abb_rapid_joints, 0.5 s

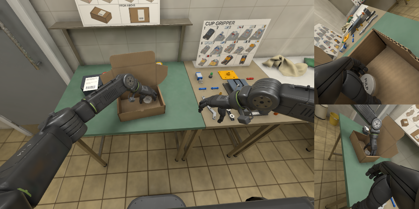R joints 109 81 -122 130 81 -42 5, 414 -240 1002, -1 0 -100, 70 71 -1, 69, tips 13 -1 104, 18 80 105, 3 80 105, -11 80 102, -24 80 90. L joints 61 14 -67 54 82 -54 -50, 621 11 874, 10 2 -99, -25 97 0, 68, tips 12 1 105, 18 -79 105, 4 -80 105, -11 -80 102, -23 -79 90. Torso joints 772. Base. Camera 131 -8 1437, 63 -4 -77, -7 -100 0
T_ROB_R: MoveAbsJ [109.5,81.4,-121.6,130.0,81.4,-42.1,4.7], vmax, fine, tool0;
T_ROB_R: g_MoveTo 68.6;
T_ROB_R: Set_thumb [12.7,-1.5,104.0];
T_ROB_R: Set_index [17.5,79.6,104.7];
T_ROB_R: Set_middle [3.4,79.8,104.9];
T_ROB_R: Set_ring [-10.9,80.4,101.7];
T_ROB_R: Set_little [-23.6,80.2,89.7];
T_ROB_L: MoveAbsJ [60.8,13.5,-67.0,54.2,81.7,-54.1,-50.1], vmax, fine, tool0;
T_ROB_L: g_MoveTo 67.9;
T_ROB_L: Set_thumb [12.2,1.0,104.7];
T_ROB_L: Set_index [18.2,-79.4,105.3];
T_ROB_L: Set_middle [3.5,-79.5,105.4];
T_ROB_L: Set_ring [-10.9,-80.0,101.9];
T_ROB_L: Set_little [-22.9,-79.5,90.0];
Set_torso [771.7];
Set_base [0.0,0.0,0.0];

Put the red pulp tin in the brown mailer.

T_ROB_R: MoveAbsJ [109.5,81.5,-121.6,130.0,81.5,-42.1,4.5], vmax, fine, tool0;
T_ROB_R: g_MoveTo 68.4;
T_ROB_R: Set_thumb [12.7,-1.4,104.0];
T_ROB_R: Set_index [18.0,80.2,104.9];
T_ROB_R: Set_middle [3.4,79.1,104.9];
T_ROB_R: Set_little [-23.7,81.1,89.7];
T_ROB_L: MoveAbsJ [60.8,37.7,-66.4,89.4,82.6,-60.1,-32.5], vmax, fine, tool0;
T_ROB_L: g_MoveTo 68.2;
T_ROB_L: Set_thumb [12.3,0.9,104.7];
T_ROB_L: Set_index [18.1,-79.6,105.3];
T_ROB_L: Set_middle [3.5,-79.2,105.4];
T_ROB_L: Set_ring [-10.9,-80.2,101.9];
T_ROB_L: Set_little [-23.2,-80.9,89.9];
